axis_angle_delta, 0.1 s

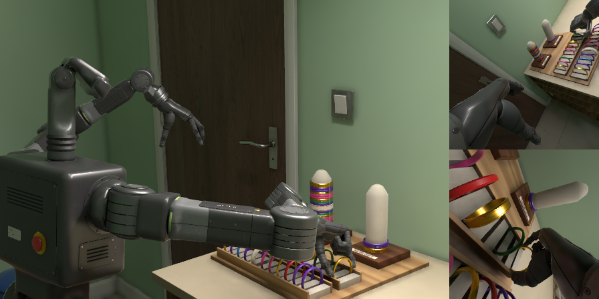R 526 -429 53, -12 -53 -84, 97 -22 0, 42, tips 15 7 124, 15 85 125, 7 43 64, -10 41 57, -21 40 52. L 565 154 295, 0 0 -100, -73 68 0, 96, tips 15 12 123, 21 -106 124, 4 -106 125, -13 -107 122, -28 -104 102. Base. Camera -743 -1186 691, 73 65 -22, 66 -75 -3

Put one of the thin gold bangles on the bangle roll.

right position: 0.0 0.0 1.0; gripper: 2.7; thumb: 0.1 1.1 0.0; index: 0.1 -1.2 -0.1; middle: 0.0 0.1 -0.1; ring: -0.1 0.1 -0.1; little: 0.0 0.1 -0.1
left position: 0.0 0.0 0.0
base: 0.0 0.0 0.0
